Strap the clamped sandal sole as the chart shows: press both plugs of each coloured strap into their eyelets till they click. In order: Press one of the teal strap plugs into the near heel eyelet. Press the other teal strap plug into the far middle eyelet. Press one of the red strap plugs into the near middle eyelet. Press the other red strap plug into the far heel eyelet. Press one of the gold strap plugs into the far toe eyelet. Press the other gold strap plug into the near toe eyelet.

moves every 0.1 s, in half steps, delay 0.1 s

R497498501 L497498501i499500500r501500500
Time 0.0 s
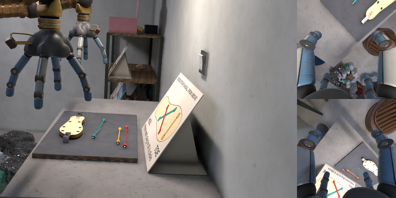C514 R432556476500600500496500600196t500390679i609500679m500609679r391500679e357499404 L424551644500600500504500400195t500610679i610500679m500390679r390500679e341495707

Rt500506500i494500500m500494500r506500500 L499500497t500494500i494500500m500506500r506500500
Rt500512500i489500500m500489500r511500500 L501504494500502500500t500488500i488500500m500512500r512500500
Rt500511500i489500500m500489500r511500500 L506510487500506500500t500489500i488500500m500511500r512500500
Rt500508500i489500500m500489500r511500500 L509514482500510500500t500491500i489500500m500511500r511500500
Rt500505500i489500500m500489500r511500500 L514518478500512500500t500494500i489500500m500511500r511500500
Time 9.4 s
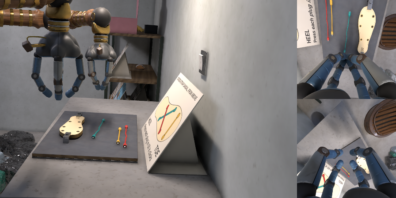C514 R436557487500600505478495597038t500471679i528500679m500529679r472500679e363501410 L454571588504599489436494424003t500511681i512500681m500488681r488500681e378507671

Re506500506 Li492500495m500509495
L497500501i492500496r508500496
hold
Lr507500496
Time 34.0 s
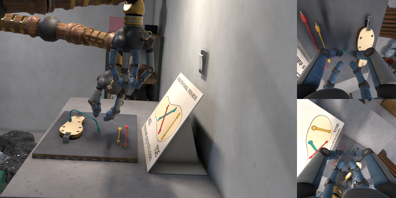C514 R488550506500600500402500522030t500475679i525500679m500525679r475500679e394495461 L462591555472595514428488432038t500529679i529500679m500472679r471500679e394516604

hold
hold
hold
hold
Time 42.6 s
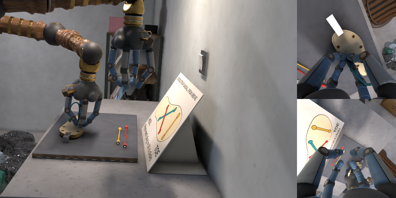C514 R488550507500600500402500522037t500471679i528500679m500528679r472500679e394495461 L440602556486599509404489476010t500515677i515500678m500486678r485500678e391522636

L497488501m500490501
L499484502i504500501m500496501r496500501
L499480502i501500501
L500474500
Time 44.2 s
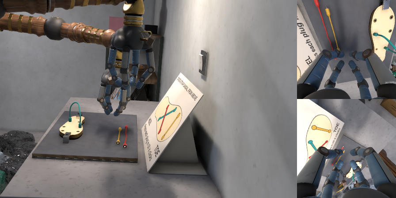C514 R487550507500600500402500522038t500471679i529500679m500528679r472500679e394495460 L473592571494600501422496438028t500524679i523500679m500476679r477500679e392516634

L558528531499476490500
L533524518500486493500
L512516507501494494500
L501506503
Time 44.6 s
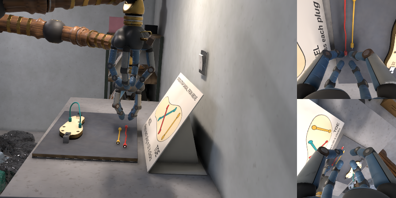C514 R488550507500600500402500522038t500471679i529500679m500528679r472500679e394495460 L484598577498600500432499427028t500524679i523500679m500476679r476500679e393519628

L497500501499500497500
hold
L497498501
hold
hold
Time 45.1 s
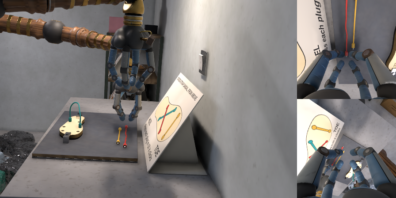C514 R487550507500600500402500522038t500471679i529500679m500528679r472500679e394494460 L484599577500600500432500427028t500524679i523500679m500476679r476500679e393520629

L494504501
L494512501
L497522501
L497528501
L496526500
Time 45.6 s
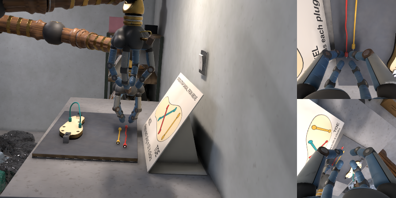C514 R487550507500600500402500522038t500471679i529500679m500528679r472500679e394495460 L484602577500600500432500427028t500524679i523500679m500476679r476500679e392521628

L497518501
L497514501
L494512501
L494512501
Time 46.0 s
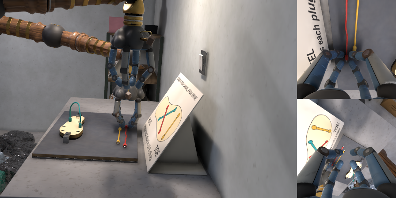C514 R487550507500600500402500522038t500471679i529500679m500528679r472500679e394495460 L484607577500600500432500427028t500524679i523500679m500476679r476500679e392524627

L496510502
hold
L497504501i501500500
Lt500497500i497500500m500502500r502500500
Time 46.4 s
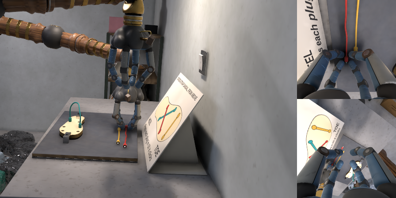C514 R487550507500600500402500522038t500471679i529500679m500528679r472500679e394494460 L484609577500600500432500427028t500524679i523500679m500476679r476500679e392525627

Lt500495500i495500500m500505500r505500500
hold
Lt500495500i495500500m500505500r505500500
Lt500495500i495500500m500505500r505500500
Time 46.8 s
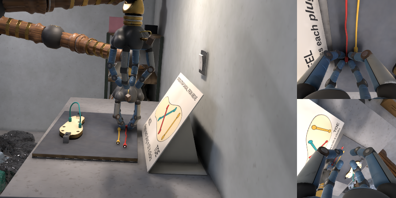C514 R487550507500600500402500522038t500471679i529500679m500528679r472500679e394495461 L484609577500600500432500427020t500519679i519500679m500480679r480500679e392525626

Lt500495500i495500500m500499500r499500500
Lt500495500i495500500m500499500
Lt500498499i497500498m500505498r504500498
Lt500497498i494501497m500509497r509500497
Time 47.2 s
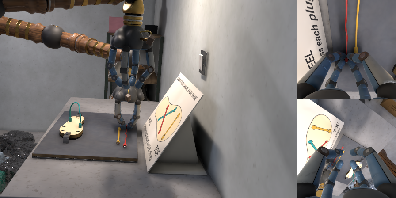C514 R487550507500600500402500522038t500471679i529500679m500528679r472500679e394495461 L484608577500600500432500427014t500514679i515499679m500480679r480500679e392525626

hold
hold
hold
hold
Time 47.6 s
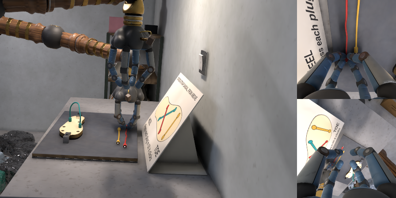C514 R487550507500600500402500522038t500471679i529500679m500528679r472500679e394495461 L484608577500600500432500427012t500515679i515500679m501483679r483501679e392525627

L494502501t500495497i493500496m499508496r508499496
L494498501
L496492502e501494487
L494482501500502500500e503490488
L494464499497502501500t500498499i496501498m499505498r505499498e503486492
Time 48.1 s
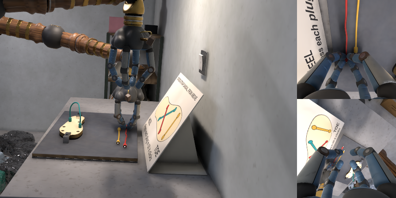C514 R488550507500600500402500522038t500471679i529500679m500528679r472500679e394495460 L484608577500600500432500427010t500514678i514499678m501484678r484501678e392524627

L493452496497504501500e501480494
L493438493494506501500e503476495
L490430489493506503500i496501498e505470491
L490426489493506503500t500498499i495501498
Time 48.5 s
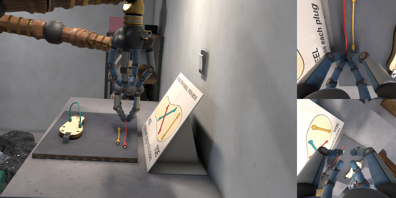C514 R487550507500600500402500522038t500471679i529500679m500528679r472500679e394494460 L483598575500600498430498429008t500513678i514499678m501486678r486501678e392519630

L490424486494506501500t500497499m499504498r505499498
L491424488494506501500t500497498i494501497m499505497r505499497
L490424486492508502500t500496498
L489424488492508502500m499506497r506499497
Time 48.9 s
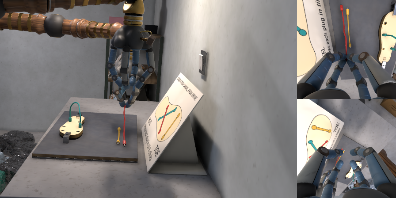C514 R487550507500600500402500522038t500471679i529500679m500528679r472500679e394495460 L482582572499600493426494433008t500513678i513499679m501486678r486501678e393512632

R493498503500502500500e507504516 L490426489493506503500e503466480
R486500510504510500500e502506504 L490428489492508505500i494501497e503466476
R476504520507518500500 L487428490489510503500e505472484
R459510531512530500500 L481436493486516503500
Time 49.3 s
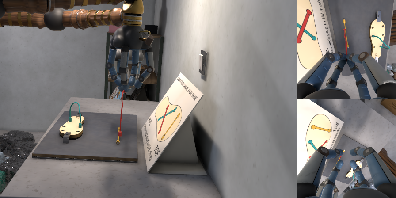C514 R486550508500600502403500525038t500471679i529500679m500528679r472500679e394495459 L480565569496599487423489438008t500513678i513499678m501486678r486501678e393504632

R449514541516540501500 L475440499481522505500
R444516545519546500500 L470446503474526508500
R442516551521548501500 L467450503471528508500
R442516551520548503500e482538461 L466454505472528506500
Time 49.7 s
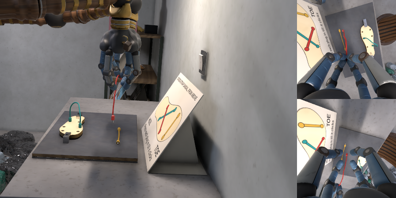C514 R477553516503599512414496552038t500471679i529500679m500528679r472500679e390501448 L475552568490596474414479453008t500513678i513499678m501486678r486501678e392502637

R441516550521546504500e483532463 L471458505474526508500e498504499
R441516550521546504500 L477470502480520506500e501500491
R442516549521548501500 L486480500488512504500
R446516546518546502500 L492490502
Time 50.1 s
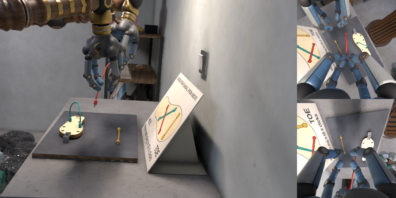C514 R464557528508597524439486578038t500471679i529500679m500528679r471500679e385508438 L469543568480589460409468475008t500513678i513499678m501486678r486501678e391503640

R449512544518540502500
R460510534515530502500e491522488 L496500502500500500500
R474506519509518501500e496514495
R488500509504508500500e498510499
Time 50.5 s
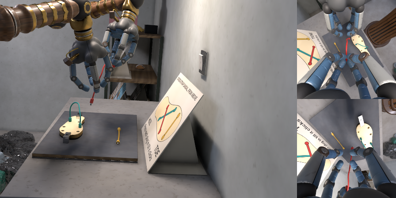C514 R454560537517593532465475590038t500471679i529500679m500528679r471500679e382514432 L468542568478588459408467478008t500513678i513499678m501486678r486501678e391503640

L497498501
hold
hold
hold
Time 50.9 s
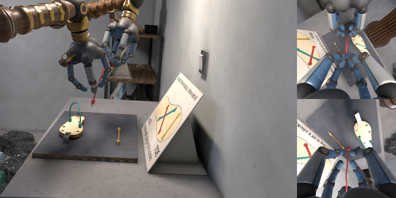C514 R453560538518593533469473591038t500471679i529500679m500528679r471500679e381515431 L469542568478588459408467478008t500513678i513499678m501486678r486501678e391503640

hold
hold
hold
hold
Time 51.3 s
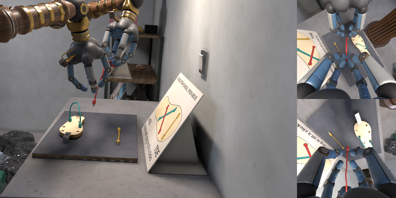C514 R453560538518593533468473591038t500471679i529500679m500528679r471500679e381515431 L469542568478588459408467478008t500513678i513499678m501486678r486501678e391503640

hold
hold
hold
hold
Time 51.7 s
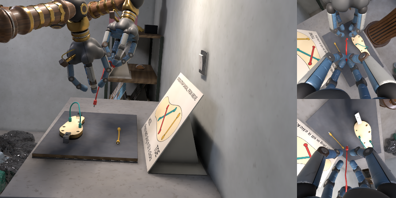C514 R453560538518593533468473591038t500471679i529500679m500528679r471500679e381515431 L469542568478588459408467478008t500513678i513499678m501486678r486501678e391503640

hold
hold
hold
hold
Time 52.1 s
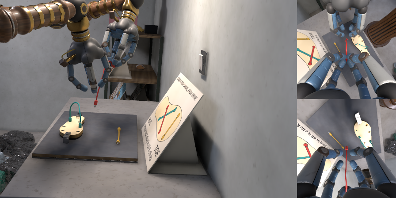C514 R453560538518593533468473591038t500471679i529500679m500528679r471500679e381515431 L469542568478588459408467478008t500513678i513499678m501486678r486501678e391503640

hold
hold
hold
hold
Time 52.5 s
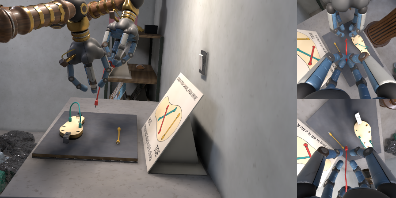C514 R453560538518593533468473591038t500471679i529500679m500528679r471500679e381515431 L469542568478588459408467478008t500513678i513499678m501486678r486501678e391503640

hold
hold
hold
hold
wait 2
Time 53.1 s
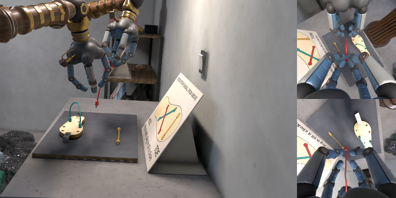C514 R453560538518593533468473591038t500471679i529500679m500528679r471500679e381515431 L469542568478588459408467478008t500513678i513499678m501486678r486501678e391503640

hold
hold
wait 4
R500504504t500502500i498500500m500498500r503500500
R503510507499500502500t500505500i495500500m500495500r506500500
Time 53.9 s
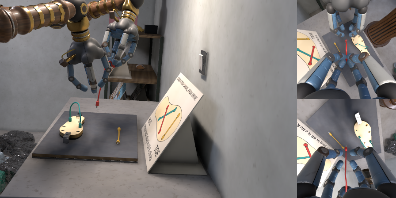C514 R453560538518593533468473591038t500471679i529500679m500528679r471500679e381515431 L469542568478588459408467478008t500513678i513499678m501486678r486501678e391503640

R505518510496498502500t500505500i495500500
R507526516496498502500t500502500i498500500m500498500r501500500
R508530517496498502500t500506497i491500496m500492496r509500496
R507528516t500502500i498500500m500498500r501500500
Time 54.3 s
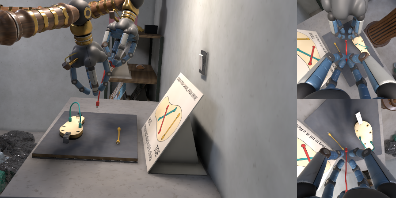C514 R454565541516594532468474591029t500476679i524500679m500524679r476500679e383516435 L469542568478588459408467478008t500513678i513499678m501486678r486501678e391503640

R503522511t500504498i494500497m500494497r507500497
R501518506t500507497i490500495m500490495r511500494
R501514506t500499501i502500501m500502501r498500501
R499512506
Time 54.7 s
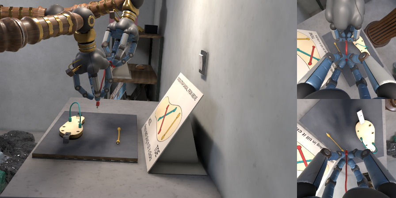C514 R456570543515594531467475591016t500481676i517500676m500517675r484500676e384519437 L469542568478588459408467478008t500513678i513499678m501486678r486501678e391503640

R497508505
R498504503
hold
hold
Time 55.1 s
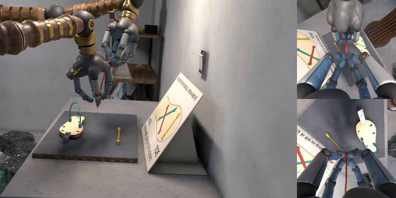C514 R456573544515594531467475591024t500478679i522500678m500522678r479500679e385521438 L469542568478588459408467478008t500513678i513499678m501486678r486501678e391503640

hold
R503508507e509496515
R506518513t500503500i498500500m500499500r502500500e511506521
R504516512t500505500i496500500m500496500r504500500e511508521
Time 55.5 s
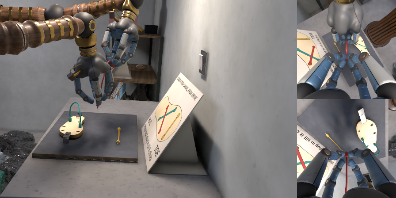C514 R457575545515594531467475591024t500479679i522500679m500522678r479500679e385521440 L468542568478588459408467478008t500513678i513499678m501486678r486501678e391503640

R501512506500500500500t500505500r505500500e506508513
Rt500505500i495500500m500496500r505500500
Rt500505500i496500500m500496500r505500500
Rt500505500i495500500m500496500r505500500
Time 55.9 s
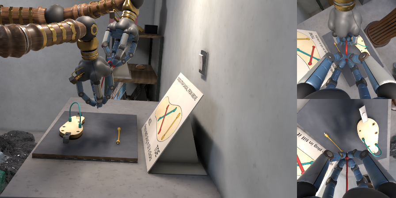C514 R458577546515594531467475591014t500485679i518500679m500518678r484500679e386521440 L469542568478588459408467478008t500513678i513499678m501486678r486501678e391503640

Rt500505500i495500500m500496500r505500500
Rt500505500i495500500m500495500r506500500
Rt500503498i496500498m500497498r504500498
Rt500507496i491500495m500491496r509500495
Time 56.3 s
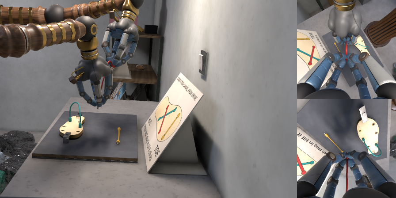C514 R458577546515594531467475591008t500488680i515500680m500516680r487500681e386521440 L469542568478588459408467478008t500513678i513499678m501486678r486501678e391503640

Rr510500495
Rt500507497
Rt500509496i488500494m500488494r513500493 Lt500497498i495501497m499504497r504499497
Rt500510495i486500493m499486493r515500492 Lt500503500i501501499m499499499r499499499
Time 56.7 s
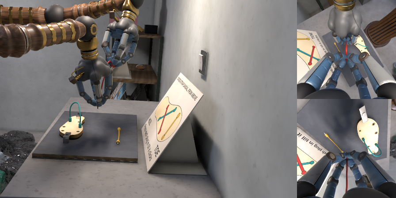C514 R458577546515594531467475591007t500489680i514500679m501515680r488500680e386521440 L469542568478588459408467478008t500513678i513499678m501486678r486501678e391503640

Rt500510494m499486492 Lt500509500i508501500m499492500r492499500
Ri486500492 Lt500511501i511501501m499490501r490499501
Lm499491502
hold
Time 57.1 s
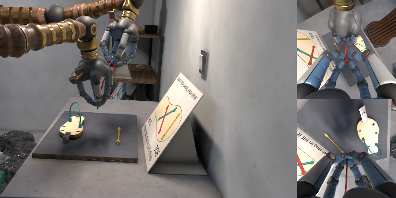C514 R458577546515594531467475591006t500490679i513500679m500515679r488500680e386521440 L469542568478588459408467478025t500523679i521500678m500478678r478501678e391503640

Li502500500
hold
hold
hold
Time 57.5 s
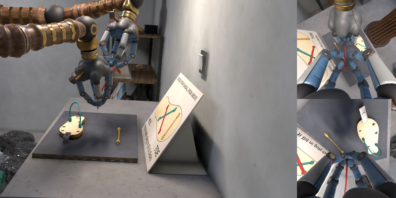C514 R458577546515594531467475591006t500490679i513500679m500515679r488500680e386521440 L469542568478588459408467478030t500525679i524500679m500476679r476501679e391503640

hold
hold
L498496503
L499492509
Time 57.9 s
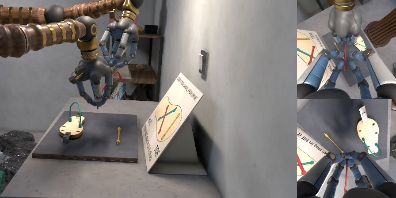C514 R458577546515594531467475591006t500490679i513500679m500515679r488500680e386521440 L469542568478588459408467478030t500525679i524500679m500475679r476501679e391503640

R491498504500502500500 L502486515
R476498509497506501500 L507482523
R457498513497512501500 L503486533
R439498519496520502500 L496498549
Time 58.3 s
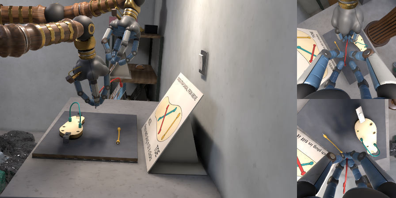C514 R454577547516594529471476593006t500489679i513500679m500515679r488500680e386521440 L470539572478588458408467478030t500525679i524500679m500475679r476501679e391501640

R427498523495524504500e502496504 L486516564
R419498528495524504500e504490505 L479530576
R419498528495524504500 L473538585
R421500524495524504500 L472542586e478534559
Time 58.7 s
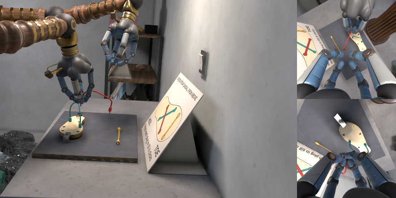C514 R436577552519596522491479597006t500490679i513500679m500515679r488500680e386519440 L467545589479588459408467478030t500525679i524500679m500475679r476501679e386507655

R431508521495522504500 L472542586e473528559
R448524515496516502500 L472542584e475528552
R468540511498510503500 L473540585e472526549
R483556504 L473542585e473530544
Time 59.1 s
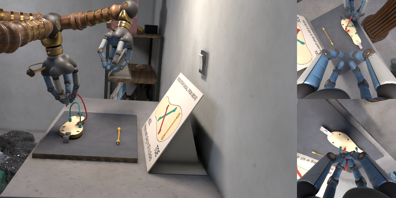C514 R425581556520596518504481598006t500490679i513500679m500515679r488500680e387520442 L462553606479588458408467478030t500525679i524500679m500475679r476501679e380512666

R494560499 L474540583e473528540
R498554496 L474540576e473524535
R498540499 L477530563e479516527
R498524499 L483520543e489508514
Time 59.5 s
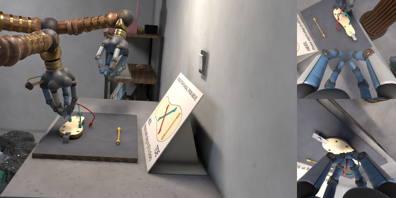C514 R424593556519597517505482598006t500490679i513500679m500515679r488500680e386527443 L457562624479588458408467478030t500525679i524500679m500475679r476501679e372518678

R497510498 L491510523e500506500
R498502496 L496502507e504502493
hold
hold
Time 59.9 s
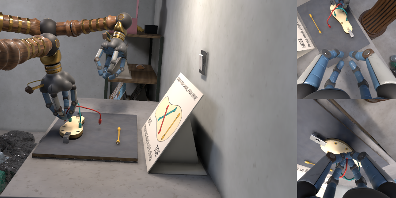C514 R424595556519597517505482598006t500490679i513500679m500515679r488500680e386529443 L455565629478588458408467478030t500525679i524500679m500475679r476501679e369520682

hold
hold
hold
R499498497 L499496494
hold
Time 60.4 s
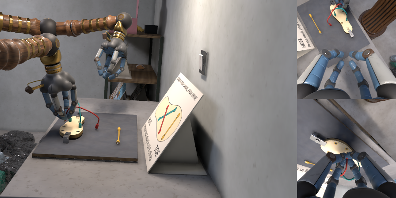C514 R424596556519597517505482598006t500490679i513500679m500515679r488500680e385529443 L455565629478588458408467478030t500525679i524500679m500475679r476501679e369520682

hold
hold
R493506496504500490500
R490514494507500481500
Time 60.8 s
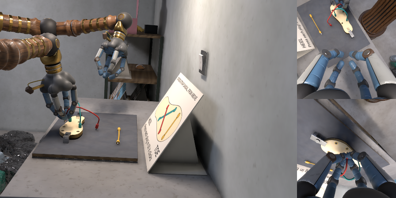C514 R424595556519597517505482598006t500490679i513500679m500515679r488500680e385529443 L455565629478588458408467478030t500525679i524500679m500475679r476501679e370519681

R488516493507500481500
R491514492506500487500
R494510494503500492500
R498508496
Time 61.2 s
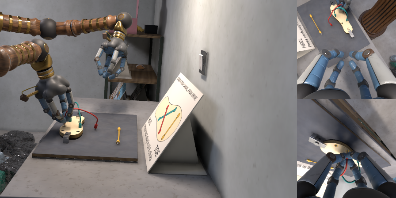C514 R423599555531593522502477597006t500490679i513500679m500515679r488500680e382533437 L455565628478588458408467478030t500525679i524500679m500475679r476501679e370519681

R496506500499500502500
R496504500497500505500
R498502499491500515500
R500502500484500523500
